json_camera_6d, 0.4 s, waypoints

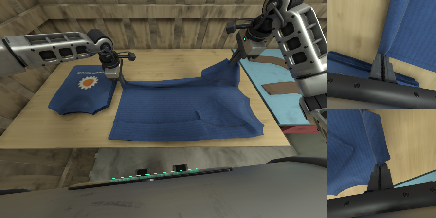R 298 -204 470, 0 31 95, -1 -95 31, 3. L -209 -145 555, 0 36 93, 2 93 -36, 4. Base. Head -6 57. Camera 1263, 0 -54 -84
{"right": {"position": [0.298, -0.204, 0.470], "rotation": [-1.000, 0.012, -0.007, -0.014, -0.951, 0.310], "gripper": 0.003}, "left": {"position": [-0.209, -0.145, 0.555], "rotation": [1.000, -0.018, 0.011, 0.021, 0.934, -0.356], "gripper": 0.004}, "base": [0.000, 0.000, 0.000], "head": [-0.100, 1.000]}

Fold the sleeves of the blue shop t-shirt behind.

{"right": {"position": [0.298, -0.179, 0.469], "rotation": [-1.000, 0.013, -0.006, -0.014, -0.975, 0.223], "gripper": 0.000}, "left": {"position": [-0.210, -0.137, 0.552], "rotation": [1.000, -0.018, 0.009, 0.019, 0.960, -0.278], "gripper": 0.003}, "base": [0.000, 0.000, 0.000], "head": [-0.100, 0.998]}
